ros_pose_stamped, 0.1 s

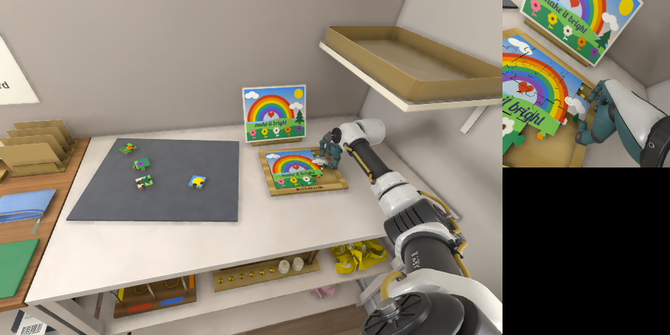R 472 -679 12, 2 4 -100, 91 -41 0, 30, tips 16 16 107, 16 78 108, 7 44 68, -10 41 60, -22 40 55. Base. Head -35 38. Camera 107 -56 579, 58 -45 -68, -58 -81 5
pose: {position: {x: 0.4723, y: -0.6793, z: 0.0123}, orientation: {x: -0.839, y: -0.544, z: -0.019, w: 0.014}}
gripper: {position: 0.0302}
thumb: {thumb_x: 0.0158, thumb_y: 0.0159, thumb_z: 0.1071}
index: {index_x: 0.0159, index_y: 0.0778, index_z: 0.1077}
middle: {middle_x: 0.0065, middle_y: 0.0445, middle_z: 0.0682}
ring: {ring_x: -0.0098, ring_y: 0.0413, ring_z: 0.0601}
little: {little_x: -0.0215, little_y: 0.0398, little_z: 0.0545}
base: {forward: 0.0000, left: 0.0000, turn_left: 0.000}
head: {pan: -0.619, tilt: 0.670}

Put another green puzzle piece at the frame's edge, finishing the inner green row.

pose: {position: {x: 0.4778, y: -0.6683, z: 0.0319}, orientation: {x: -0.837, y: -0.548, z: -0.008, w: 0.006}}
gripper: {position: 0.0299}
thumb: {thumb_x: 0.0159, thumb_y: 0.0158, thumb_z: 0.1066}
index: {index_x: 0.0155, index_y: 0.0775, index_z: 0.1076}
middle: {middle_x: 0.0065, middle_y: 0.0435, middle_z: 0.0732}
ring: {ring_x: -0.0098, ring_y: 0.0410, ring_z: 0.0648}
little: {little_x: -0.0205, little_y: 0.0378, little_z: 0.0575}
base: {forward: 0.0001, left: 0.0002, turn_left: 0.000}
